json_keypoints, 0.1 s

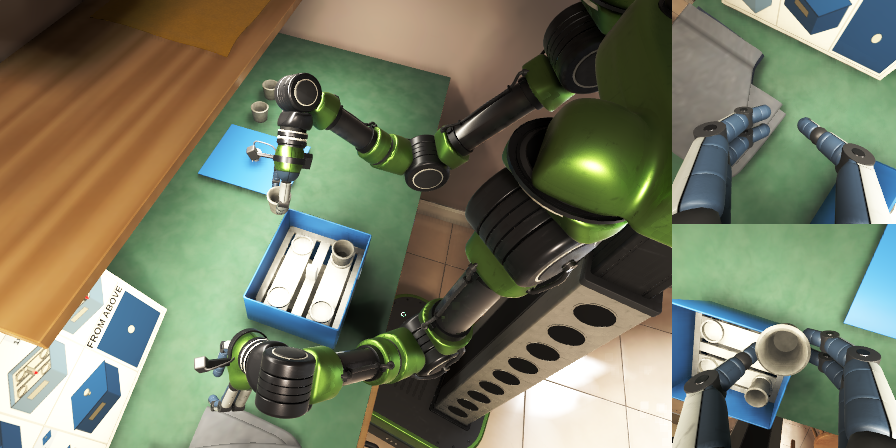R 515 114 176, 10 16 -98, 52 -85 -8, 41, tips 0 -31 145, 12 28 147, -12 27 147. L 398 498 141, 36 31 -88, 64 -77 -1, 30, tips 0 24 145, 12 -23 147, -12 -23 146. Base. Camera 183 618 934, 21 -54 -81, -88 -47 9
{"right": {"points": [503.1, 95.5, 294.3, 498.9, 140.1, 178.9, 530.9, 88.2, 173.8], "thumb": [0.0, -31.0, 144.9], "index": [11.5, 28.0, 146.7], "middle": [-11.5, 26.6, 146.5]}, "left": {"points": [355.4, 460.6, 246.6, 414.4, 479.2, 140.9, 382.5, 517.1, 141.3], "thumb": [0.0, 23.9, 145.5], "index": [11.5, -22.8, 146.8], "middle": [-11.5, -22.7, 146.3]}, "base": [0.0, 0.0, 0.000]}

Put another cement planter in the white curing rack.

{"right": {"points": [471.4, 149.6, 302.4, 467.6, 188.7, 186.7, 494.8, 151.4, 182.5], "thumb": [0.0, -15.6, 141.1], "index": [11.5, 13.3, 142.8], "middle": [-11.5, 14.0, 142.6]}, "left": {"points": [355.3, 460.3, 246.7, 414.3, 479.1, 141.0, 382.5, 516.8, 141.5], "thumb": [0.0, 23.5, 145.4], "index": [11.5, -22.8, 146.7], "middle": [-11.5, -22.0, 146.1]}, "base": [-0.1, 0.1, 0.000]}
